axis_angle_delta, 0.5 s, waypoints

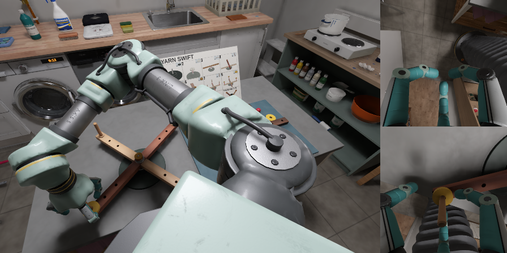R 411 -91 86, 0 0 -100, -73 -68 0, 68, tips 0 -63 142, 28 16 142, -27 16 142. L 381 320 295, 0 0 -100, 3 -100 0, 22, tips 0 19 133, 17 -10 133, -16 -9 133. Base. Head -61 47. Camera 65 -68 632, 33 -60 -73, -87 -49 0

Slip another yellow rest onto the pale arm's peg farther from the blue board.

right position: -2.8 -5.7 3.3; rotation: -0.02 0.01 -1.00 6.6; gripper: 8.8; thumb: 0.0 -1.5 0.1; index: 0.6 0.3 0.5; middle: -0.7 0.4 0.5
left position: 0.0 0.0 0.0; rotation: -0.45 -0.77 -0.45 0.3; gripper: 2.2; thumb: 0.0 0.1 0.0; index: 0.0 0.0 0.0; middle: 0.0 -0.1 0.0
base: 0.0 0.0 0.0
